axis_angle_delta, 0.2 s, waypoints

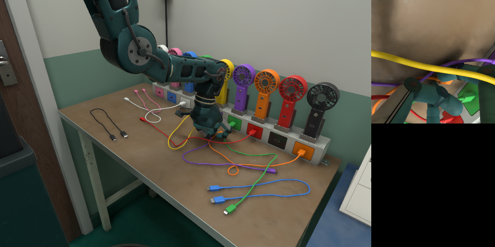R 447 -47 -1, 43 -7 -90, 89 -14 44, 24, tips 0 29 105, 14 8 137, -14 8 137. Base. Camera -111 -419 439, 64 58 -50, 68 -73 1

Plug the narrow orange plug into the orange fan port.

position: 0.3 -0.1 -0.1; gripper: 2.4; thumb: 0.0 0.0 0.1; index: 0.0 0.0 0.0; middle: 0.0 0.0 0.0
base: 0.0 0.0 0.0
